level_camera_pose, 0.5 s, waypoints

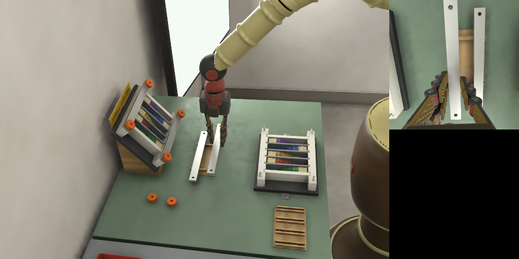R -4 948 1053, -1 100 0, -98 -1 18, 23. Base. Camera 1022, -6 65 76, 100 8 0
R499737513499600500402499518023 B500500500

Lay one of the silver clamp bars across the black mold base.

R529728508500600500402500518013
